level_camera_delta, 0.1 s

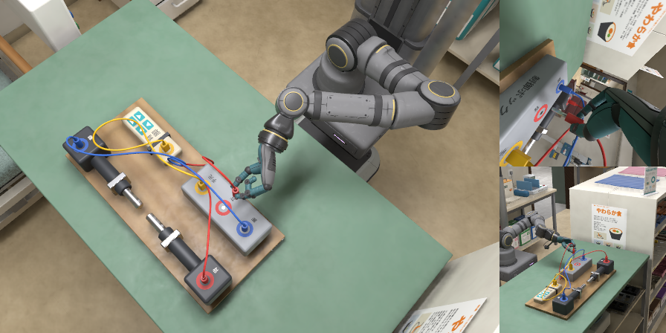R -15 847 305, -83 45 -34, 36 -4 -93, 4, tips 13 27 104, 13 50 106, 6 38 54. Base. Camera 996, 1 92 39, 100 -1 0

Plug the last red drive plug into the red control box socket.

R500512500503498501496t501506499i501493498m500500500 B500500500
